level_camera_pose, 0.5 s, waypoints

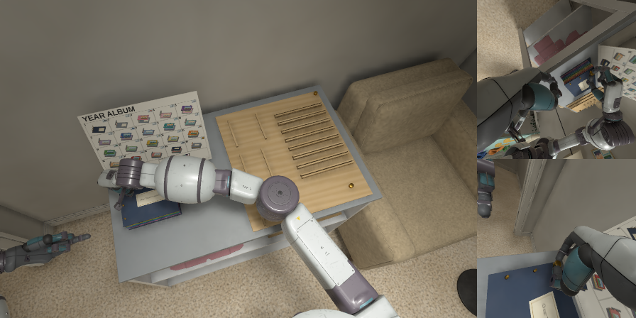R -442 1013 366, -1 100 1, -93 -1 38, 4, tips 25 40 133, 27 74 135, 8 56 79. L -528 907 168, 94 -18 29, -17 -98 -5, 0, tips 44 -96 117, 40 -136 150, 8 -50 80. Base. Camera 1080, 0 90 44, 100 0 0
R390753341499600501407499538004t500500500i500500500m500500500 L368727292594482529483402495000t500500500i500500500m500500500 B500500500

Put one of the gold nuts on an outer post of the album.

R390754341499600501416499554000t501505498i501496497 L368727292594482529483402494000t500499500
